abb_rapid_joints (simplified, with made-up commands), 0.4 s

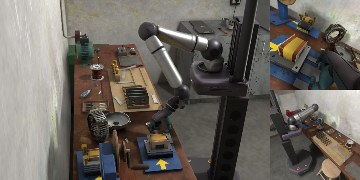R joints -6 74 45 129 31 -66 -25, 318 291 43, -5 23 -97, 98 17 0, 28, tips 16 17 107, 16 76 107, 6 43 74, -10 40 66, -21 40 60. Torso joints 735. Base. Camera 387 1650 994, 4 -89 -46, -100 -5 2
MoveAbsJ [-6.0,73.6,44.5,129.3,31.3,-65.7,-25.0], v10, fine, tool0;
g_MoveTo 27.7;
Set_thumb [15.6,17.1,106.9];
Set_index [16.2,76.2,107.4];
Set_middle [6.1,43.5,74.4];
Set_ring [-9.8,40.1,66.0];
Set_little [-21.4,39.5,59.9];
Set_torso [735.3];
Set_base [0.0,0.0,0.0];

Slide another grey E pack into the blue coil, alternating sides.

MoveAbsJ [-7.2,78.6,41.1,126.3,26.4,-66.5,-23.1], v80, fine, tool0;
Set_thumb [15.4,16.9,107.2];
Set_index [15.8,76.0,107.3];
Set_little [-21.2,39.5,60.0];
Set_base [0.1,-0.1,0.0];
